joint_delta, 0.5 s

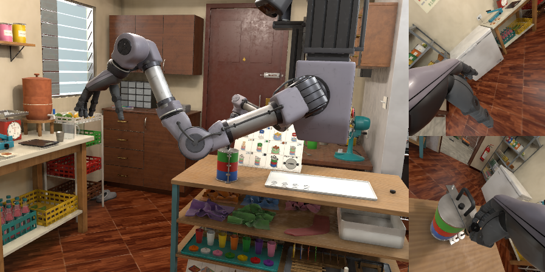R joints 41 46 59 71 -98 -73, 523 -560 966, 0 0 -100, 53 85 0, 18, tips 14 30 124, 22 64 125, 5 62 125, -11 40 62, -27 37 57. L joints 57 26 95 27 -115 3, 592 425 1214, 0 0 -100, -100 0 0, 96, tips 15 12 123, 26 -105 124, 5 -106 125, -16 -106 122, -40 -102 103. Torso joints 789. Base. Camera -90 1324 1357, 36 -91 -18, -93 -38 4

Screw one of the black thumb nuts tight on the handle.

R481509522516517527487t500502500i500499500m500499500r500500497l500500499 L500500500499500500500 B500500500
